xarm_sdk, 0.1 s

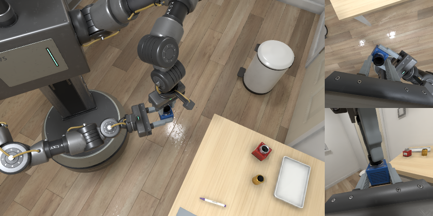R 421 387 100, 10 99 0, 99 -10 0, 45. L 421 381 150, 0 0 -100, 23 -97 0, 37. Camera 769 211 930, -41 18 -90, 38 92 1
right.set_servo_cartesian([420.9, 386.6, 100.1, 100.7, -89.9, 163.4])
right.set_gripper_position(345)
left.set_servo_cartesian([420.6, 380.8, 150.3, -179.9, 0.0, 13.3])
left.set_gripper_position(285)

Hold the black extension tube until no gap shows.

right.set_servo_cartesian([420.9, 386.5, 100.6, 50.2, -89.9, 213.8])
right.set_gripper_position(270)
left.set_servo_cartesian([420.6, 380.7, 150.7, -179.9, 0.0, 13.4])
